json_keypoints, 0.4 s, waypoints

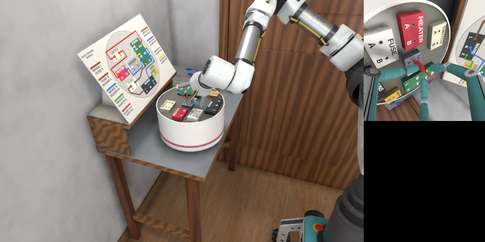R 669 -117 954, 51 -54 -67, 50 -45 74, 25, tips 0 -19 199, 17 9 200, -17 9 200. Base. Camera 351 764 1553, 29 -73 -61, -94 -32 -7
{"arm": {"points": [607.4, -52.3, 1034.3, 657.5, -106.4, 936.9, 680.1, -126.8, 970.4], "thumb": [0.0, -18.9, 199.5], "index": [16.5, 9.3, 199.8], "middle": [-16.8, 9.5, 199.5]}, "base": [0.0, 0.0, 0.000]}

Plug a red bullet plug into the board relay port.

{"arm": {"points": [601.1, -68.4, 1070.7, 648.0, -117.6, 969.3, 674.8, -135.5, 1000.2], "thumb": [0.0, -19.0, 199.4], "index": [16.5, 9.2, 199.8], "middle": [-16.6, 9.5, 199.6]}, "base": [-0.1, -0.1, 0.000]}
